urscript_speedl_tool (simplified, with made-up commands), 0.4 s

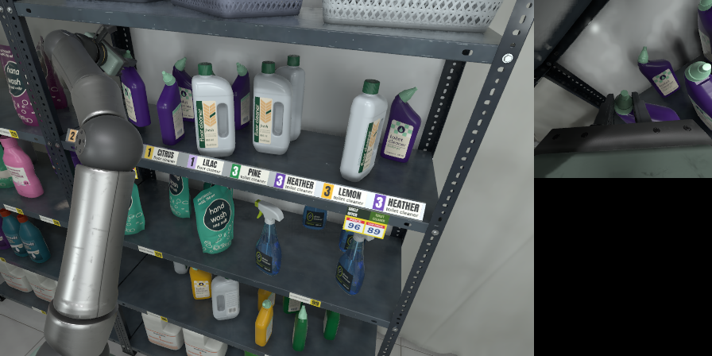R -394 234 978, 23 29 93, 75 56 -36, 29. Base. Camera 1240, 2 54 84, 100 -3 0

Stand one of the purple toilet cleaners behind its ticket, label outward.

speedl(in_tool([0.055, 0.106, -0.166, -0.14, 0.08, 0.05]), a=5)
rq_move(210)
set_base([0.000, 0.000, 0.000])
